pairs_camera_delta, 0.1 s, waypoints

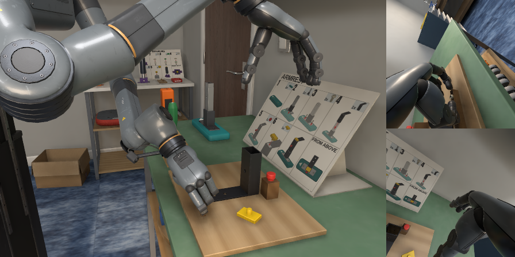R 161 -99 535, 0 95 32, 100 -2 4, 96, tips 17 -13 122, 29 106 124, 6 107 125, -18 107 121. L 21 176 638, 40 83 39, -44 -20 88, 12, tips 18 -26 108, 26 -66 109, 6 -44 75, -13 -40 66. Camera 400, -1 -95 -32

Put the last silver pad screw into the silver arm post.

R: position x=+0 y=+0 z=+0 | L: rotation rx=-0.7 ry=-0.2 rz=-0.5 grip=-4 thumb thumb_x=+0 thumb_y=-5 thumb_z=+0 index index_x=+0 index_y=+5 index_z=+0 middle middle_x=+0 middle_y=+0 middle_z=-1 ring ring_x=+0 ring_y=+1 ring_z=+0
